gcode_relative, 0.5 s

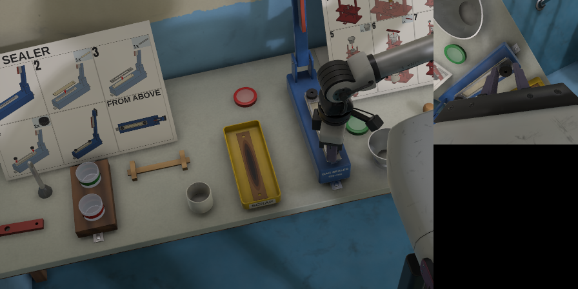R 575 161 95, 1 1 -100, -91 42 0, 32. Camera -313 453 1384, 60 -3 -80, -19 -98 -10

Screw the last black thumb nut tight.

G91 G1 X0.1 Y-0.1 Z0.3 A-0.1 B0.1 C7.9 S0.1
